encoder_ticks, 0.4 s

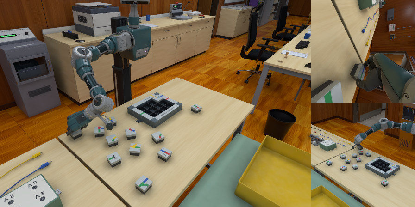R joints 96 80 -120 65 57 -97 72, 298 -702 884, -62 6 -78, -11 -99 0, 26, tips 16 19 124, 15 75 125, 6 44 67, -9 40 60, -21 40 54. Torso joints 661. Base. Camera 1041 -1070 1515, -50 69 -53, 79 61 4
3143,2960,682,2792,2700,942,2863,26,16,19,124,15,75,125,6,44,67,-9,40,60,-21,40,54,661,0,0,2048

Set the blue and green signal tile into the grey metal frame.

3213,3005,729,2862,2624,868,2798,11,16,36,121,18,57,122,6,44,63,-9,41,57,-21,41,52,661,0,0,2048
